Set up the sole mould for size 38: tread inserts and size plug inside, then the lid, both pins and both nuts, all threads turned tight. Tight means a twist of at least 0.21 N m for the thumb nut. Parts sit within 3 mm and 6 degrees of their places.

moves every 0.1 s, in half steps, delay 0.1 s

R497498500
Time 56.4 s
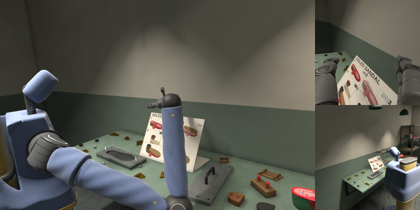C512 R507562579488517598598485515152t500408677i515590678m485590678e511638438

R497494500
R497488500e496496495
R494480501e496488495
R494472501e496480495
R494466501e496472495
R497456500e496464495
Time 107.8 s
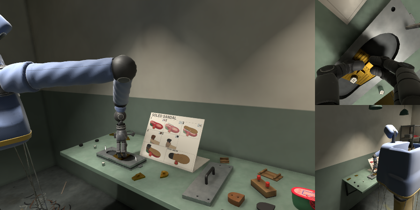C512 R436647587498600495498495400014t500480658i515514660m485519661e464506502

Rt500490501i500511500m500506500
Rt500491500m500504499
Rt500493501
R497490501i500500499
R497468503
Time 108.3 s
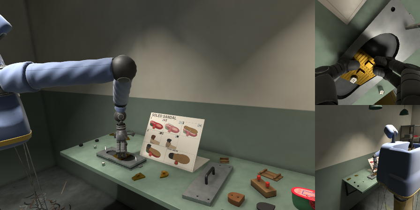C512 R436646587498600495498495400034t500468659i515525660m485525660e464505502

R493450516t500502501
R480448550t500506500e498470543
R468456585
R462466612t500504499
R457474623
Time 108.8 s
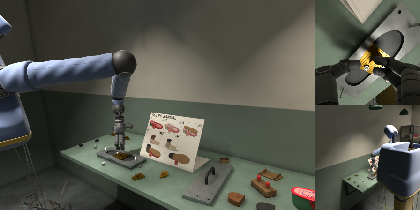C512 R431635603498600495498495400029t500473659i515524660m485525660e463499517

R456482627e482496622
R457484625503494499500
R456486627503478499500
R455490624502462501500
R457492625504446502500e459494615
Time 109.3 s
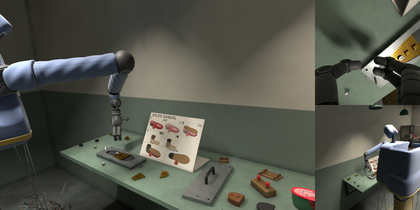C512 R420632635498600495513495401028t500474658i515524660m485525660e455499549

R458494623505436502500e452486612
R459494615505430502500e448488606
R461496610505430502500e447490599
R464496604505430502500e448494591
R465500603504428500500e441492592
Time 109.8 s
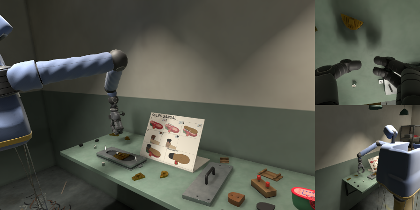C512 R411632666498600497567499426028t500474658i515524660m485525660e442495577

R464504600504428500500
R462504604504428500500
R462502608504430500500
R461508612504432500500
R461510612504436500500
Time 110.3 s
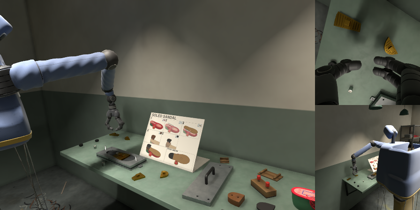C512 R401634693499600498598500481028t500474658i515524660m485525660e422493601

R464514604504446500500
R467516593503460499500
R471520579503472499500
R477526560
R485530539
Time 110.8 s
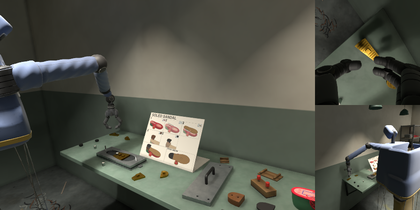C512 R394639716499600499599501514028t500474658i515524660m485525660e402500619

R492530518
R497524503503500499500
R500514496
hold
hold
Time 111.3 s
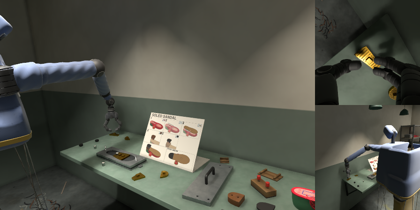C512 R393644719500600500599500514028t500474658i515524660m485525660e399504621

hold
R498498499
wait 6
R499498497
hold
hold
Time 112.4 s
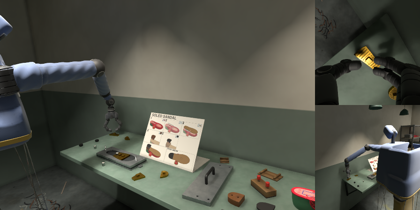C512 R393644719500600500599500514028t500474658i515524660m485525660e399504621

hold
R497506497
R497516497
R497526497
R498526499
R498522499
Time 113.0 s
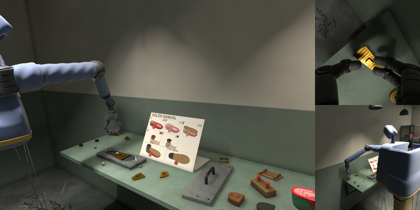C512 R393649718500600500599500514028t500474658i515524660m485525660e399508621

R498514499
hold
hold
hold
Rt500503500i500497500m500496500
Rt500504500i500496500
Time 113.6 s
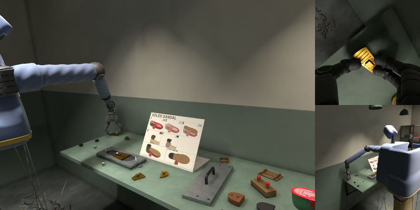C512 R393651718500600500599500514027t500474659i515524659m485524660e398509622

R498498499t500504500m500495500
Rt500504500i500496500m500496500
Ri500496500m500496500
Rt500503500i500496500m500496500
Rt500503500i500496500m500496500
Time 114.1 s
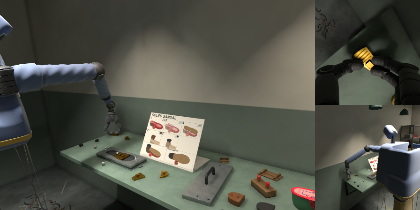C512 R393651718500600500599500514016t500480658i515518660m485517660e398509622

Rt500504500i500500501m500496500
Rt500504500m500496500
Rt500504500m500499500
Rt500502499i500497499m500498499
Rt500507495i500491496m500493496
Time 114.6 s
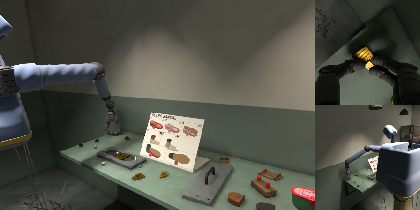C512 R393651718500600500599500514010t500484659i515518660m485515660e398509622

Rt500513491i500486493m500487493
Rt500515490i500486492m500486492
Rt500516491i500485493m500486493
R498490499
R498482499500502500500
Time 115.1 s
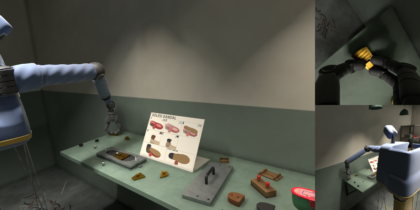C512 R393651718500600500599500514008t500485658i515516660m485514660e398509622

R498472499500506500500i500485491m500486492
R498468499500506500500
R499466497500506500500
R499472497
R498480499500502500500
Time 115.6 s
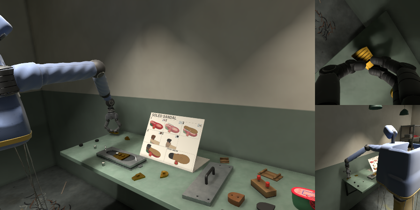C512 R393645718500600500600500510008t500485658i515516661m485514660e400505621

hold
hold
hold
R502478486
R509460467
R522452442
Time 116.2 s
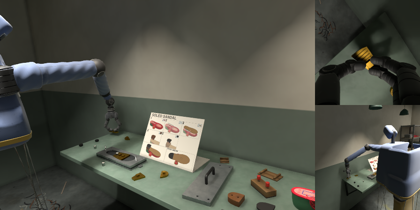C512 R394642717500600500600500510008t500485658i515516661m485514660e403500618

R529458416
R535464402
R537470394
R538476392
R539480390
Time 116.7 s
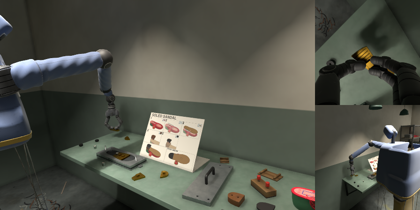C512 R402633694500600501600500510008t500485658i515516661m485514660e423488599

R537484389
R537484389
R539486390
R537488389t500514491i500484490m500485491
R538490392
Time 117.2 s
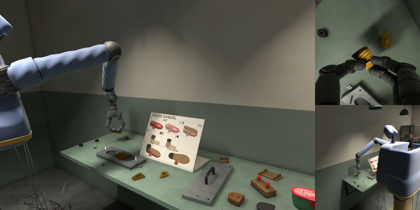C512 R412630666500600501600500509008t500485658i515516661m485514660e439480576

R536492391497502501500
R535494393497512501500
R535494397498522499500e538492416
R533494407496536498500e533498423
R527496416496548498500e537526418
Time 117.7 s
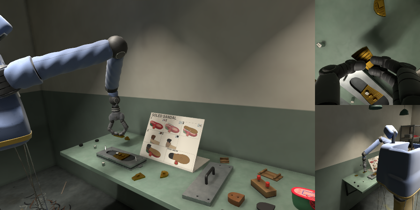C512 R422629638500600500600500499008t500485658i515516661m485514660e450477553

R522498427496554498500e541550413
R521498433496554498500
R521498439496554498500
R517498442496554498500
R517498444499552497500
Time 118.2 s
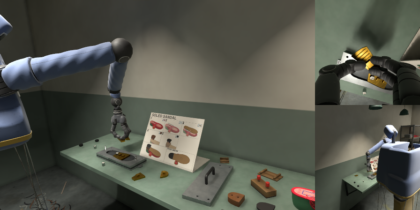C512 R429629620500600498588499452008t500485658i515516661m485514660e458485534

R517498444499552497500
R517500442497554497500
R519500443497554497500
R517502442497552497500e514538430
R518504440499552497500e513548422
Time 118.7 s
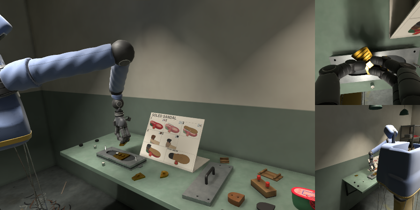C512 R434630605501600496556496417008t500485658i515516661m485514660e462490517

R520506437497552497500
R521506435497550497500
R520510437499544497500
R520514437499536497500
R518518446499522497500
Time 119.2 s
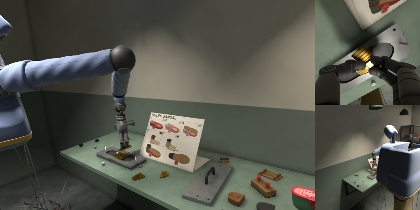C512 R440633588501600495515495401008t500485658i515516661m485514660e463497499

R512524459498510499500
R505528478498504499500e501514487
R499524493t500514492i500483489
R497512501
hold
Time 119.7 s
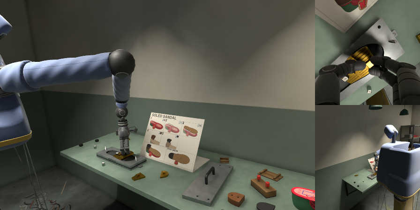C512 R443640581501600494507494400008t500485658i515516661m485514660e463500496

hold
hold
hold
hold
hold
hold
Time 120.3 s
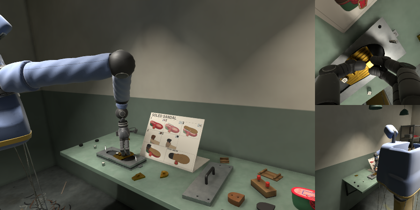C512 R443641581501600494507494400008t500485658i515516661m485513660e463500495

R497494503
hold
R497494503
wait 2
R496498500499500502500
R496502498499500506500
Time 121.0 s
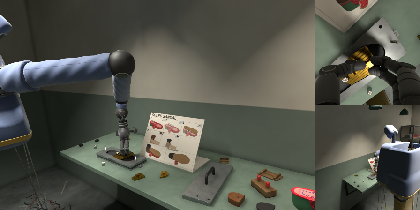C512 R443640581501600494507494400008t500485658i515516661m485513660e463500496

R498504499499500508500
R498504499499500508500
R497502501498500505500
R497502501497500503500
R497502501
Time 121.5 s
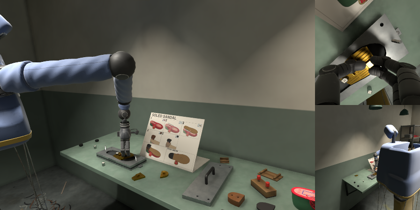C512 R443643581495600492508493401008t500485658i515516661m485513660e463502497

R497504501t500513493i500483488m500485490
hold
R499498502
hold
R499496502
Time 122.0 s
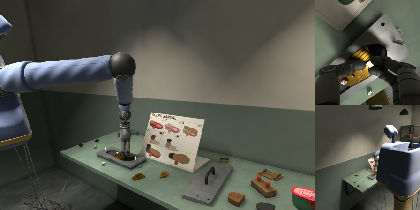C512 R443644581495600492508492401008t500485658i515516661m485513660e463503497

R499498502
R497502501503500499500
R497504501504500495500
R497504501504500495500
R497504501507500494500
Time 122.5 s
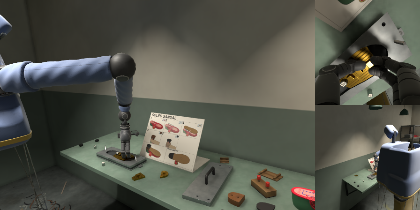C512 R443645581497600494508494400008t500485658i515516661m485513660e463504496

R496504500507500494500
R496504500
R496502500503500497500
hold
hold
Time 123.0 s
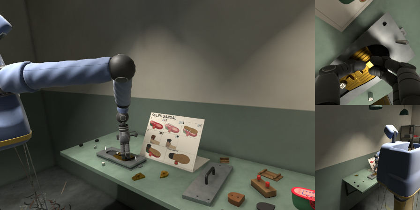C512 R443647581500600498508498400008t500484658i515516660m485513660e463505493

R497500501t500510495i500487492m500489493
Rt500503499i500495498m500496498
Rt500499500i500501500m500501500
Rt500498500i500502500m500502500
Rt500496500i500504500m500504500
Rt500495500i500505500m500505500
Rt500490501i500510500m500511500
Rt500489501i500510500m500511500
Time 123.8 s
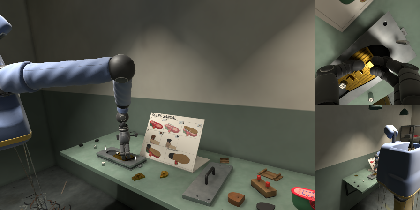C512 R443647582500600498508498400019t500479658i515521660m485519660e463505493

Rt500490502i500508500m500510500
Rt500493501i500505500m500503500
R497494501i500499500m500499500
R497474501i500496500m500497500
R496454509500504500500t500505499i500498499m500499499e498478499
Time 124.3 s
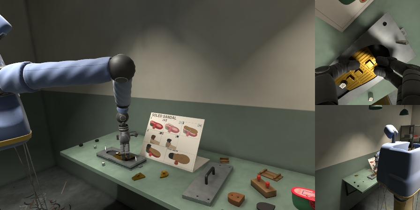C512 R443645582500600498508498400035t500469659i515527660m485526660e463504493

R492446538500512500500t500510497i500497498m500497498e500474524
R488450571498524499500t500504500i500498500m500499500e502482558
R483460600498542499500t500501500i500497500m500497500e503488587
R481470614501556498500t500502499i500495499m500495499e499498600
R481478614501564498500t500499500i500499500m500499500
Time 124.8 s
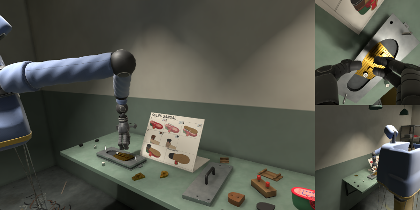C512 R440634601500600498479498402025t500476657i515523659m485523659e463499509

R482486608501566498500t500498501i500501501m500502501
R483488602501568498500
R482490597501568498500t500499501i500502501
R484494594501566498500e485520581
R484494594502566496500e484518579
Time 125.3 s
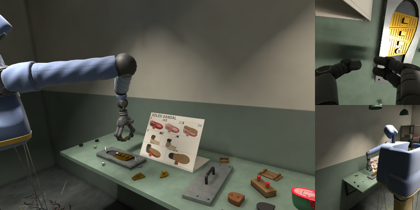C512 R436632627499600498427498431028t500474658i515524660m485524660e460504532

R484496594502568496500e483524576
R483496596501568498500e479520581
R484502594501568498500e470502590
R485500601501568498500e467502593
R484502604503566499500e465518587
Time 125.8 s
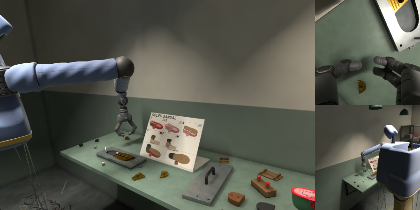C512 R433632652500600499401499486028t500474658i515524660m485524660e454506555

R481508605503564499500e462528590
R483510606502558496500e451510599
R482514599501548498500e448514595
R484518589501534498500e451526583
R489518574503522499500e459530567
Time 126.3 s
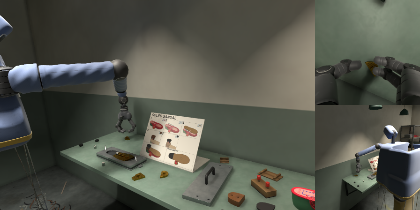C512 R429636679499600499405500532028t500474658i515524660m485524660e441510579

R489530554e464534550
R494528537
R493534515501500498500
R497524503
R498512499
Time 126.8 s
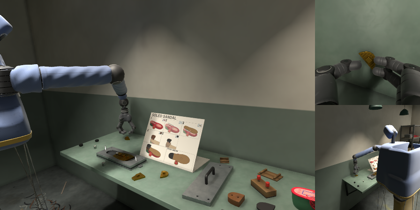C512 R428644687500600500407500537028t500474658i515524660m485524660e436516587

hold
hold
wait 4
R498498499
R499498497
hold
